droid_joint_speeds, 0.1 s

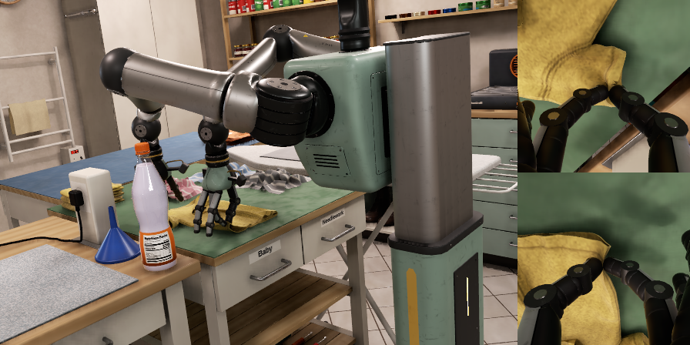R joints 112 -8 -111 99 -64 17 106, 414 101 899, 1 -2 -100, 0 100 -2, 0, tips 0 -10 145, 23 78 145, 0 7 147, -23 78 145. L joints 110 23 -122 84 -65 21 90, 612 152 912, 3 -6 -100, -49 87 -6, 0, tips 0 14 145, 23 -89 140, 0 -3 147, -23 -78 145. Torso joints 691. Base. Camera -607 1011 1347, 68 -70 -24, -73 -67 -10

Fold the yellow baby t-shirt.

[-0.02, 0.26, 0.07, 0.21, 0.10, -0.10, -0.01, 1.00, 0.000, 0.000, 0.000, 0.000, 0.000, 0.000, 0.000, 0.000, 0.000, 0.000, 0.000, 0.000, 0.11, -0.16, -0.01, -0.07, -0.07, 0.16, -0.33, 1.00, 0.000, 0.000, 0.000, 0.000, 0.000, 0.000, 0.000, 0.000, 0.000, 0.000, 0.000, 0.000, 0.000, 0.000, 0.000, 0.00]
